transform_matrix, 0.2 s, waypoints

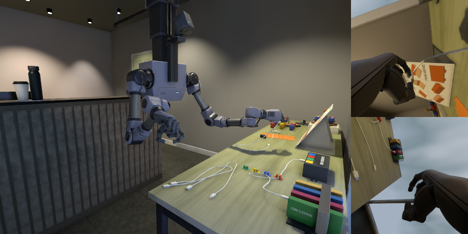R 509 -345 1029, 46 -50 -73, 84 51 18, 16, tips 15 25 108, 23 68 109, 5 44 74, -11 40 66, -27 38 59. L 568 573 1014, 9 94 -32, -98 4 -17, 4, tips 15 -32 108, 22 -57 110, 5 -45 62, -12 -44 56, -28 -41 51. Base. Camera 1026 -737 1239, -76 63 -16, 64 77 0
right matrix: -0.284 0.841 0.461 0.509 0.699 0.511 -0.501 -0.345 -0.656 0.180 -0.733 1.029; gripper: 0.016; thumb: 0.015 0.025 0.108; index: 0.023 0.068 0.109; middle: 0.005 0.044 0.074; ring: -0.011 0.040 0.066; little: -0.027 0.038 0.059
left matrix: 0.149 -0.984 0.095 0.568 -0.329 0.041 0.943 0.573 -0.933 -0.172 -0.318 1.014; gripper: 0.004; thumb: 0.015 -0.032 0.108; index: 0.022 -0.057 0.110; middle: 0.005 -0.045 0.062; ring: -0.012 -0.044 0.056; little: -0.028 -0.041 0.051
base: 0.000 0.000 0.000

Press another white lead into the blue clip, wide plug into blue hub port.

right matrix: -0.285 0.840 0.461 0.509 0.698 0.511 -0.501 -0.346 -0.657 0.180 -0.733 1.030; gripper: 0.015; thumb: 0.015 0.024 0.108; index: 0.023 0.067 0.110; middle: 0.005 0.043 0.075; little: -0.027 0.038 0.060
left matrix: 0.151 -0.984 0.092 0.567 -0.327 0.038 0.944 0.571 -0.933 -0.173 -0.316 1.013; gripper: 0.000; thumb: 0.017 -0.041 0.104; index: 0.021 -0.046 0.104; ring: -0.012 -0.043 0.056
base: 0.023 -0.090 0.020
